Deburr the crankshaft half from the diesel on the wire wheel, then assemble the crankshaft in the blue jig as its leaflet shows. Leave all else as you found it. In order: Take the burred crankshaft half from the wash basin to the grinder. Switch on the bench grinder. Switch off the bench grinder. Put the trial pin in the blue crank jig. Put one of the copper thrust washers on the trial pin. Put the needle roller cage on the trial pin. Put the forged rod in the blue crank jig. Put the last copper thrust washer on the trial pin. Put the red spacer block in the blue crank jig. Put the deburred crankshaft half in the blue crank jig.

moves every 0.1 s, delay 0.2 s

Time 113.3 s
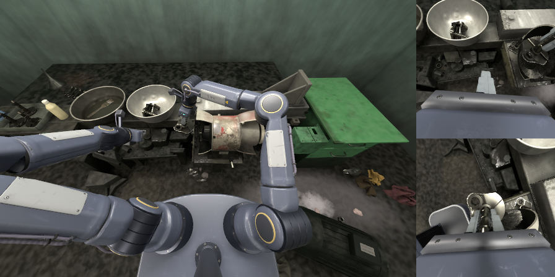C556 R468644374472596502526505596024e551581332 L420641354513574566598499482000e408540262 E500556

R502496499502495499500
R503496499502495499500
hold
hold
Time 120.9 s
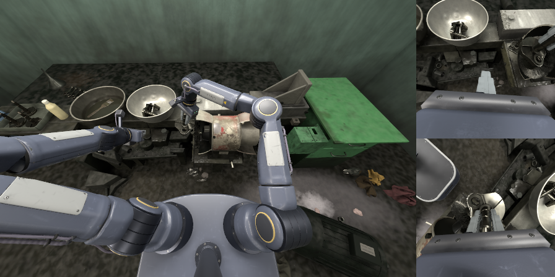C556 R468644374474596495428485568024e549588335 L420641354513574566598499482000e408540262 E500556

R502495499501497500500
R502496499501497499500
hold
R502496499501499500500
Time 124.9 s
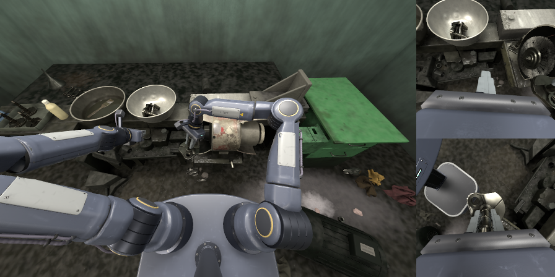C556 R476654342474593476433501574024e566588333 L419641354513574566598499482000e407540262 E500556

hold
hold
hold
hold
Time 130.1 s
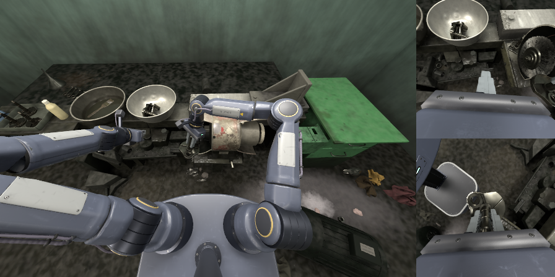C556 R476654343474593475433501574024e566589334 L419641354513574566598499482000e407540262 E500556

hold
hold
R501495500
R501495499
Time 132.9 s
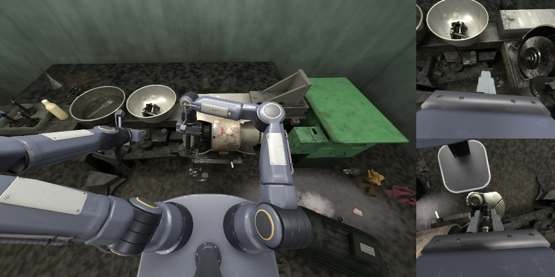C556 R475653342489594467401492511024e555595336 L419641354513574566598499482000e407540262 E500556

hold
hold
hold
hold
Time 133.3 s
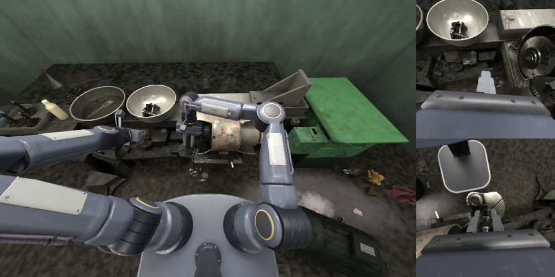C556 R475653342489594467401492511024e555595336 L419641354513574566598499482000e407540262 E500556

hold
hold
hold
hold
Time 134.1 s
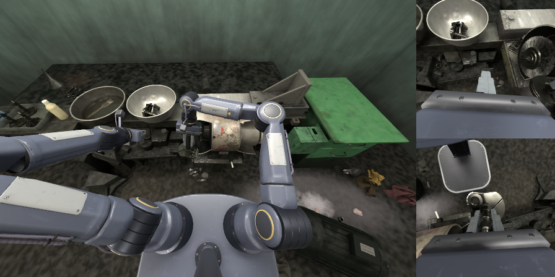C556 R475653342489594467401492511024e555595336 L419641354513574566598499482000e407540262 E500556

R502497503
R502496502
R502497501
R502497501501500500500
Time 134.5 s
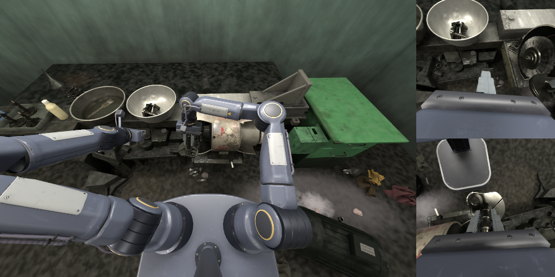C556 R475654344490595470401492510024e555594336 L419641354513574566598499482000e407540262 E500556

hold
hold
hold
hold
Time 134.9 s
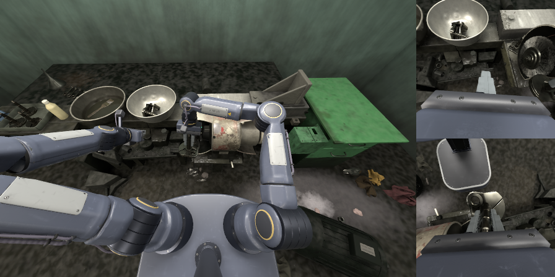C556 R475654344490595470401492510024e556595336 L419641354513574566598499482000e408540262 E500556

hold
hold
hold
hold
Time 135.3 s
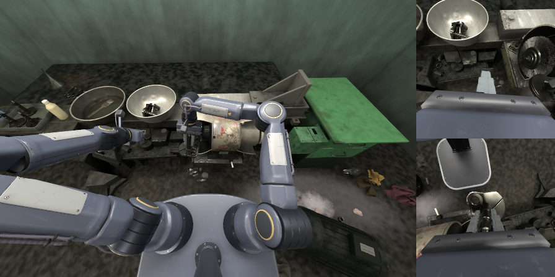C556 R475654344490595470401492510024e556594336 L419641354513574566598499482000e407540262 E500556

hold
hold
hold
hold
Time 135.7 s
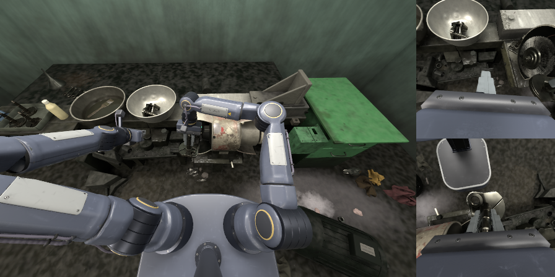C556 R475654344490595470401492510024e556594336 L419641354513574566598499482000e407540262 E500556

hold
hold
hold
hold
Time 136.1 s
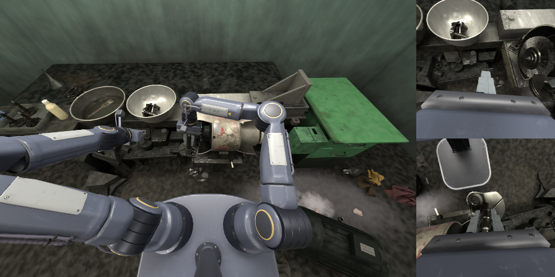C556 R475654344490595470401492510024e556594336 L419641354513574566598499482000e407540262 E500556

R502496501
hold
hold
hold
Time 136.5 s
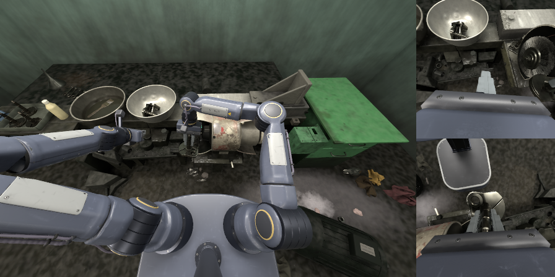C556 R475654344490595470401492510024e556594336 L419641354513574566598499482000e407540262 E500556

hold
hold
hold
R501495500
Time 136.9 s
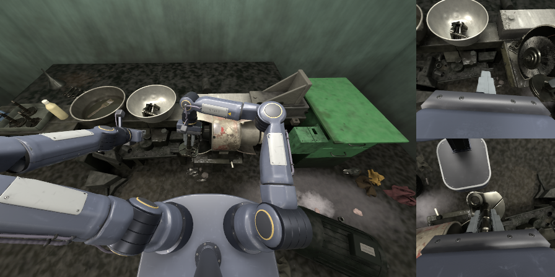C556 R475654344489595470401492510024e556595336 L419641354513574566598499482000e408540262 E500556

hold
R501495499
R500495498
R498496497501499501500
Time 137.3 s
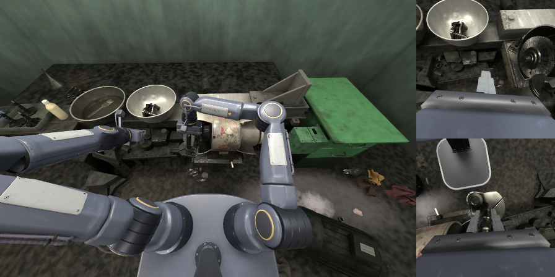C556 R475654344490595470401492510024e556594336 L419641354513574566598499482000e407540262 E500556

R491501497505495504500
R485506500509490506500
R485509504511487507500
R490510510512487507500
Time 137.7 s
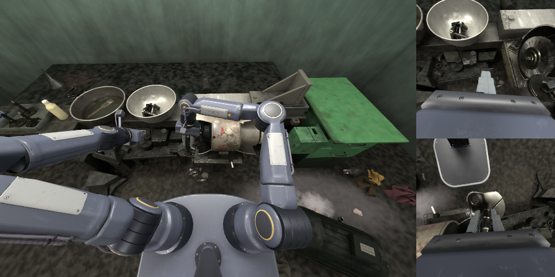C556 R474654343489596474401490507024e555594336 L419641354513574566598499482000e407540262 E500556

R498511517512488508500
R503509521511489507500
R504504515507493505500
R502499505503497502500
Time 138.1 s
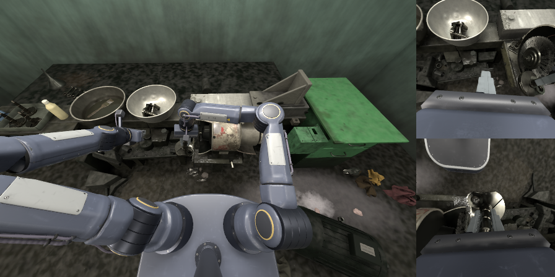C556 R469661349482598489403480485024e555596337 L420641354513574566598499482000e408540262 E500556

hold
hold
hold
hold
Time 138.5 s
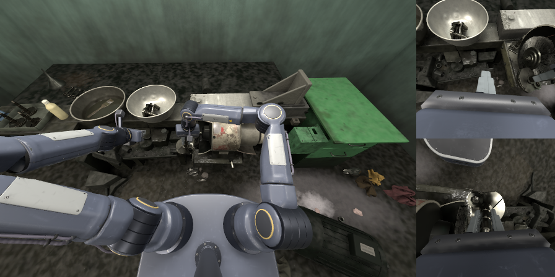C556 R470663351480598493404479479024e557597337 L419641354513574566598499482000e407540262 E500556

hold
hold
R501495500501500501500
hold
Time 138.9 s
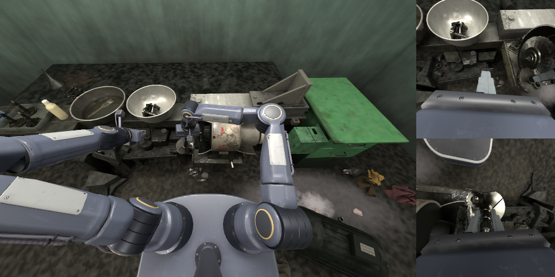C556 R470663351480598492404479479024e557597337 L419641354513574566598499482000e407540262 E500556

hold
hold
hold
hold
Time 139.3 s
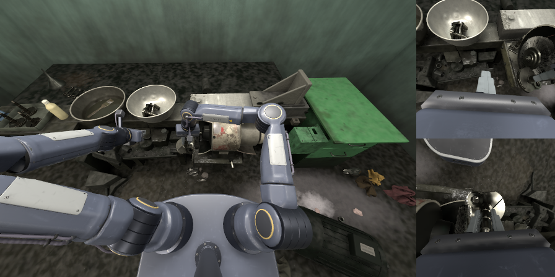C556 R470662351480598493404479479024e557597337 L419641354513574566598499482000e407540262 E500556

hold
hold
R501496499
hold
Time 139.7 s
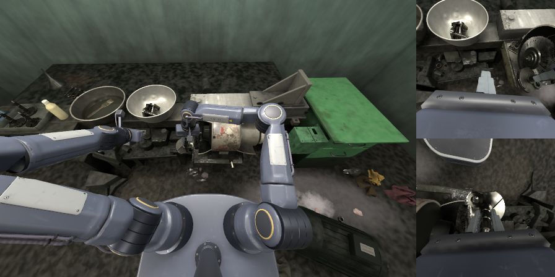C556 R470662351480598493404479479024e557597337 L419641354513574566598499482000e407540262 E500556

hold
hold
hold
hold
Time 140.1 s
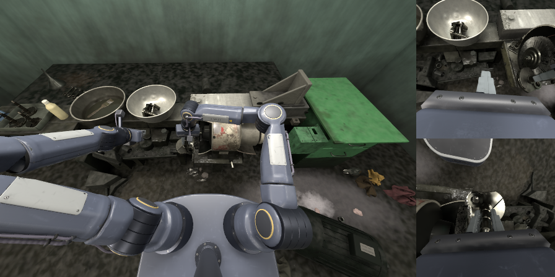C556 R470662351480598493404479479024e557597337 L419641354513574566598499482000e407540262 E500556

hold
hold
hold
hold
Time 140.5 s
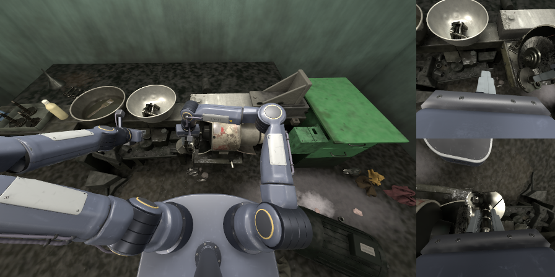C556 R470662351480598493404479479024e557597337 L419641354513574566598499482000e407540262 E500556

hold
hold
R503496499501500501500
R505496499502500502500
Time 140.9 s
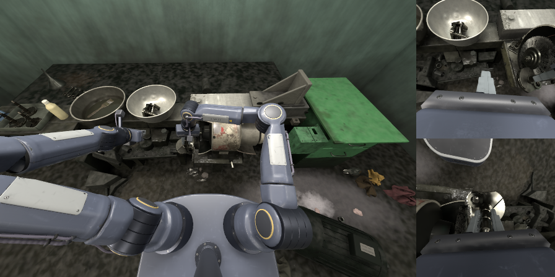C556 R470662351480598493404479479024e557597337 L419641354513574566598499482000e407540262 E500556

R505496500
R504496500
R503496500
hold
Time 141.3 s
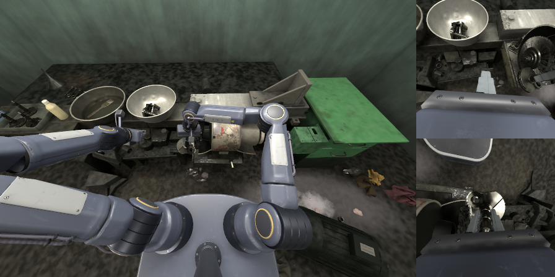C556 R471663351479598495405478479024e559597336 L419641354513574566598499482000e407540262 E500556

R502495499
hold
hold
hold
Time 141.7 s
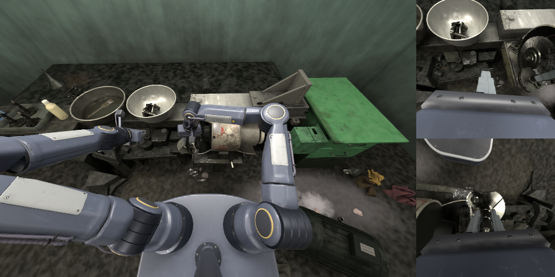C556 R472663351479598495405478479024e560597336 L419641354513574566598499482000e407540262 E500556

hold
hold
R502496499
hold
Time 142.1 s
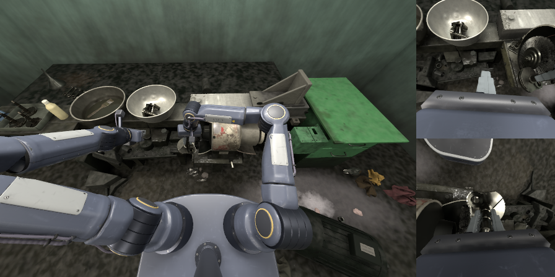C556 R472663351479598495405478479024e560597336 L419641354513574566598499482000e407540262 E500556

hold
R502495500501500500500
hold
hold
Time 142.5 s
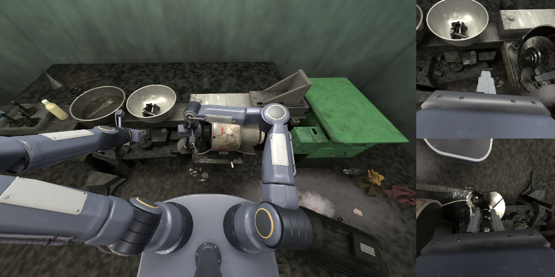C556 R472663351479598495405478479024e560597336 L419641354513574566598499482000e407540262 E500556

hold
hold
hold
hold
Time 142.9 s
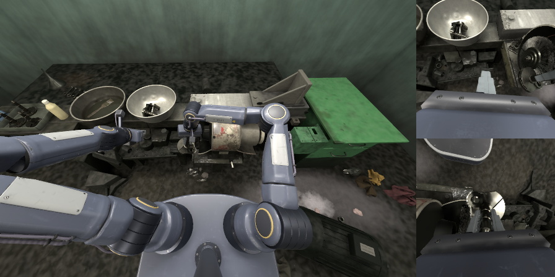C556 R472663351479598495405478479024e560597336 L419641354513574566598499482000e408540262 E500556

hold
hold
hold
R502496499
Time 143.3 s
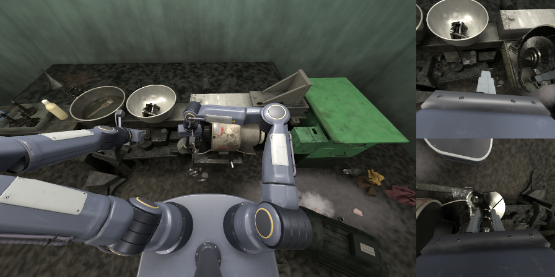C556 R472663351479598495405478479024e560597336 L419641354513574566598499482000e408540262 E500556

hold
hold
hold
hold
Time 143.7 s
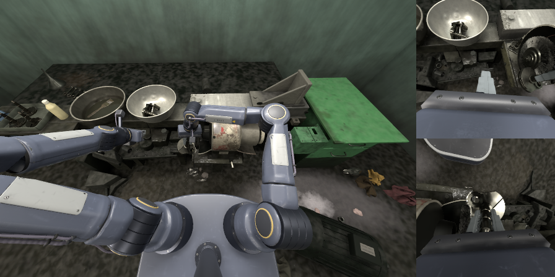C556 R472663351479598495405478479024e560597336 L419641354513574566598499482000e408540262 E500556

hold
hold
hold
R501495500
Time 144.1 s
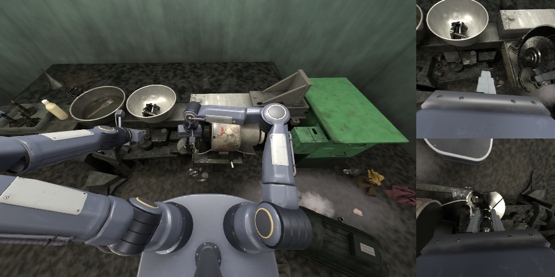C556 R472663351479598495405478479024e560597336 L419641354513574566598499482000e408540262 E500556

hold
R499495499
R497495499500499500500
R492494500502492500500
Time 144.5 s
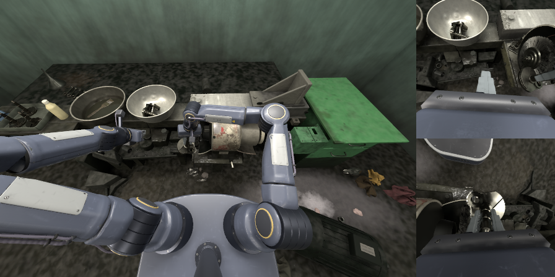C556 R472663351479598495405478479024e560597336 L419641354513574566598499482000e407540262 E500556

R488492502503486501500
R488490505504483501500
R491490508504482501500
R496490512504482501500
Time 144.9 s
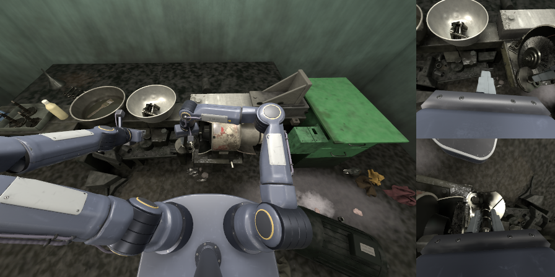C556 R469662352480598495407480469024e556597337 L419641354513574566598499482000e407540262 E500556

R498490514504483501500
R501492510503490501500
hold
R501496499
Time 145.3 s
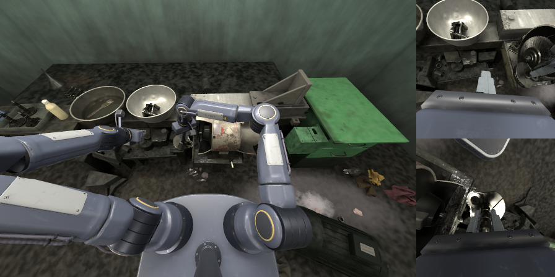C556 R466659357482598495419482443024e552598337 L419641354513574566598499482000e408540262 E500556

R500496499500500501500
hold
hold
hold
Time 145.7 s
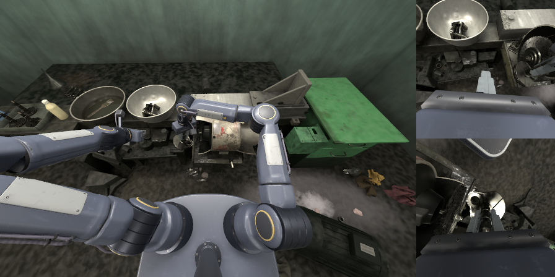C556 R466659358481598495420482442024e552598337 L419641354513574566598499482000e407540262 E500556

hold
hold
hold
hold
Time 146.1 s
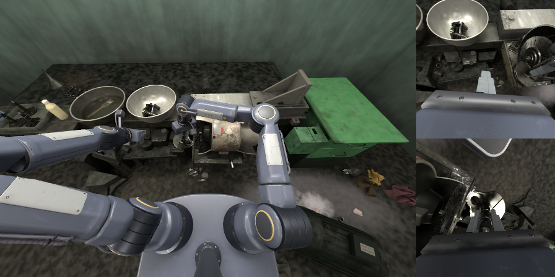C556 R466659358481598495420482442024e552598337 L419641354513574566598499482000e408540262 E500556

hold
hold
hold
hold
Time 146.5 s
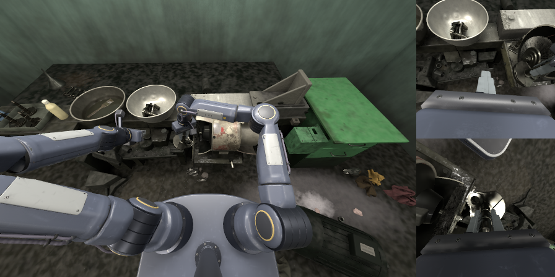C556 R466659358481598495420482442024e552598337 L419641354513574566598499482000e408540262 E500556

hold
hold
hold
hold
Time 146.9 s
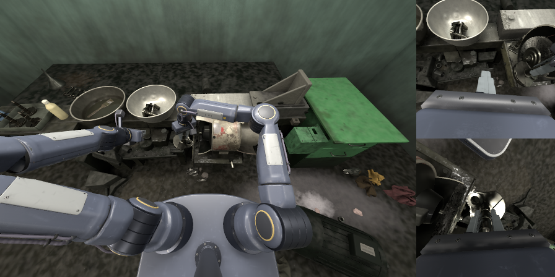C556 R466659358481598495420482442024e552598337 L419641354513574566598499482000e408540262 E500556

hold
hold
hold
hold
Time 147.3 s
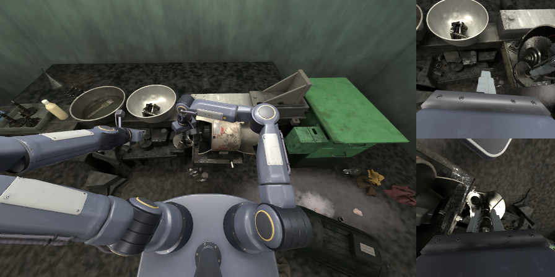C556 R466659358481598495420482442024e552598337 L419641354513574566598499482000e408540262 E500556

R503496499
R505496499
R506495499
R505495499
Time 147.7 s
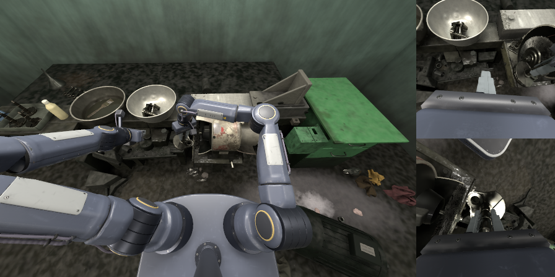C556 R466659357481598495420482442024e552598337 L419641354513574566598499482000e408540262 E500556

hold
R502496499
hold
hold
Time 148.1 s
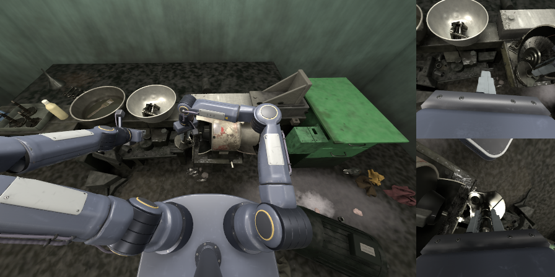C556 R467659357481598495420482442024e553598337 L419641354513574566598499482000e407540262 E500556

hold
hold
hold
R502495500
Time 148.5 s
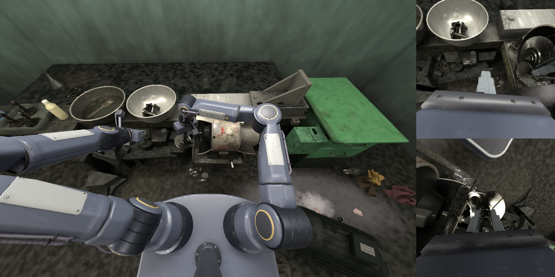C556 R468659357481598495420482442024e554598337 L419641354513574566598499482000e407540262 E500556

hold
hold
R501496499
R501496499500499500500
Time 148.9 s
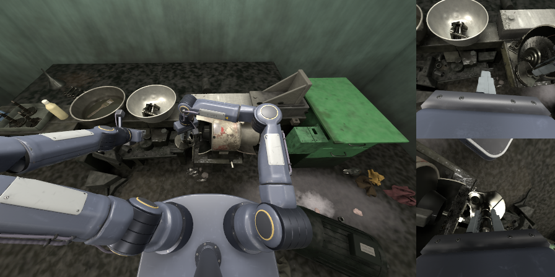C556 R468659358481598495420482442024e554598337 L419641354513574566598499482000e408540262 E500556

hold
hold
hold
R502496499
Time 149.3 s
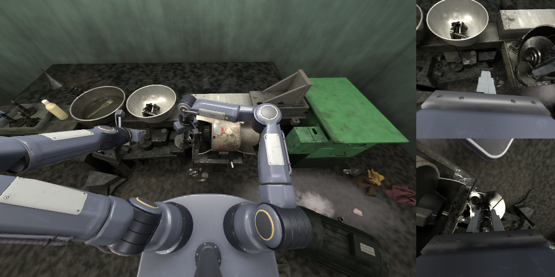C556 R468659358481598495421482442024e553598337 L419641354513574566598499482000e408540262 E500556

hold
hold
R502495499
hold
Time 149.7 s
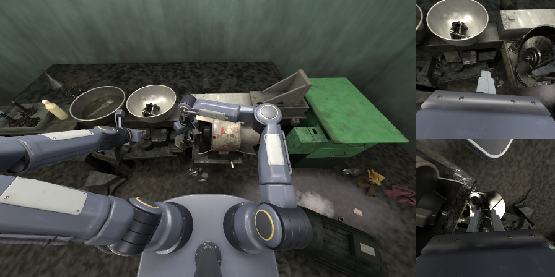C556 R468659358481598495421482442024e554598337 L420641354513574566598499482000e408540262 E500556

hold
hold
hold
hold
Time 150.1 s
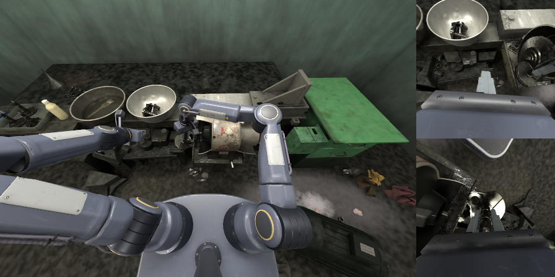C556 R468659357481598495421482442024e554598337 L420641354513574566598499482000e408540262 E500556

hold
hold
hold
hold
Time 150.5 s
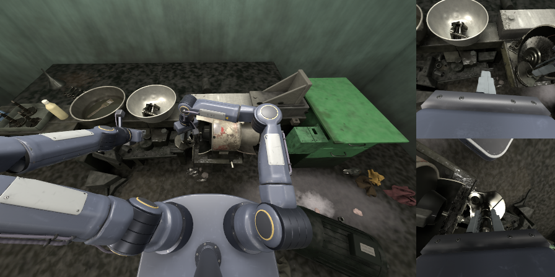C556 R468659357481598495421482442024e554598337 L420641354513574566598499482000e408540262 E500556

hold
R503495499
hold
R503495500
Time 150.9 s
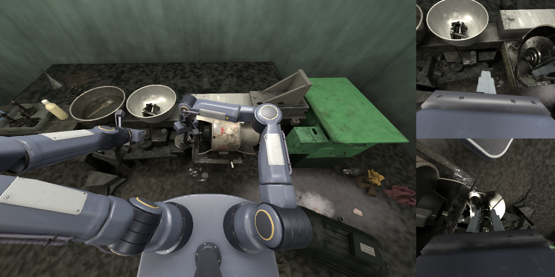C556 R468659357481598495421482442024e554598337 L420641354513574566598499482000e408540262 E500556

hold
hold
hold
hold
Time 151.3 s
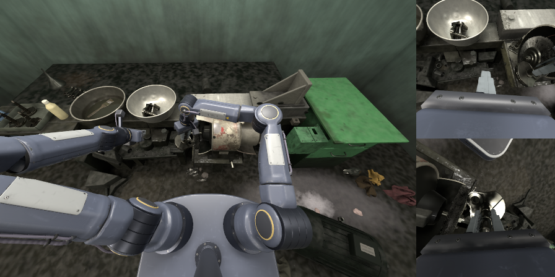C556 R468659357480598495421481442024e554598337 L420641354513574566598499482000e408540262 E500556

hold
hold
R503496498502495500500
R503496496503490500500
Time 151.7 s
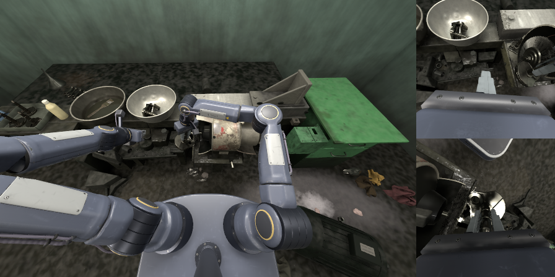C556 R468659357480598495421481442024e554598337 L420641354513574566598499482000e408540262 E500556

R503495495503486499500
R503495494504483499500
R504495493504481499500
R504495493504481499500
